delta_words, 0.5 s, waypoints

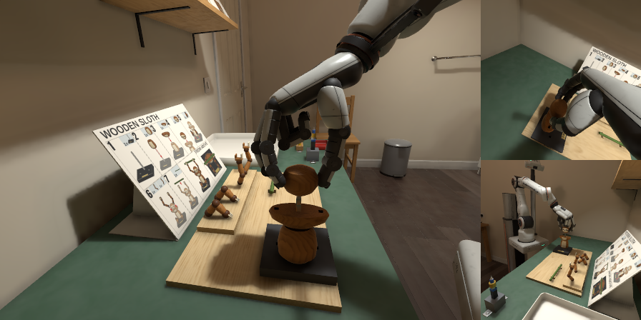R 86 160 339, -6 97 -25, -98 -1 17, 46, tips 21 31 176, 34 98 178, 8 100 178, -14 61 79, -31 59 72. Camera 360, -2 35 94, 100 6 0

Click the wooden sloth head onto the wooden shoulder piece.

R down 12 away 1 cw 1 close 15t503531492i498484496m500484495r500500500l501500500
